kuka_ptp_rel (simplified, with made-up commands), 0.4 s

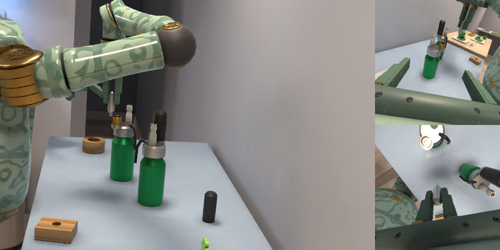R joints 115 30 -86 120 -108 114 7, 358 -84 1113, 0 1 -100, 73 -68 0, 17. L joints 109 74 -124 113 -13 51 -124, 420 183 1063, 9 -98 -19, -100 -9 -1, 104. Torso joints 329. Base. Camera -405 -1426 1457, 58 77 -25, 81 -58 9

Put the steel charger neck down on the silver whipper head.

R: PTP_REL {A1 1.75, A2 -5.98, A3 -0.69, A4 -9.14, A5 0.45, A6 0.97, A7 -2.78}
R: GRIP(11.7)
L: PTP_REL {A1 -0.04, A2 0.00, A3 0.00, A4 -0.09, A5 0.00, A6 0.12, A7 -0.08}
